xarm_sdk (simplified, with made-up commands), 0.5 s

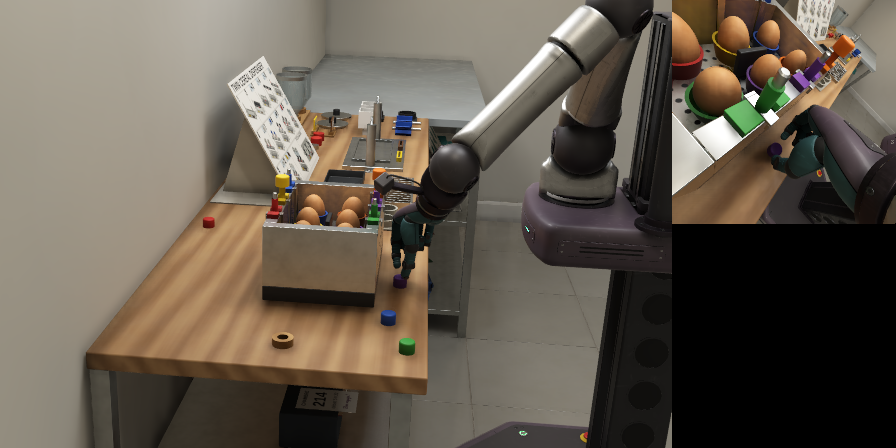R 382 221 37, 10 3 -99, 34 -94 0, 16, tips 15 25 125, 15 69 125, 6 44 74, -10 40 66, -21 39 59. Base. Camera 375 1628 593, 8 -94 -33, -99 -10 3
arm.set_servo_cartesian([381.7, 220.8, 37.5, 179.9, -5.8, 20.1])
arm.set_gripper_position(141)
arm.move_thumb(15.0, 25.4, 124.5)
arm.move_index(15.0, 69.1, 125.0)
arm.move_middle(6.2, 43.6, 74.2)
arm.move_ring(-9.6, 40.3, 65.6)
arm.move_little(-21.1, 39.4, 59.3)
base.move(0.0, 0.0, 0.0)

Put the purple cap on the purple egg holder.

arm.set_servo_cartesian([381.4, 220.8, 17.5, 179.9, -5.8, 20.1])
arm.set_gripper_position(138)
arm.move_thumb(14.8, 25.2, 124.5)
arm.move_index(14.7, 68.8, 124.9)
arm.move_middle(6.0, 43.0, 73.9)
arm.move_ring(-9.7, 40.3, 65.3)
arm.move_little(-21.7, 39.3, 59.2)
base.move(0.0, 0.1, 0.0)
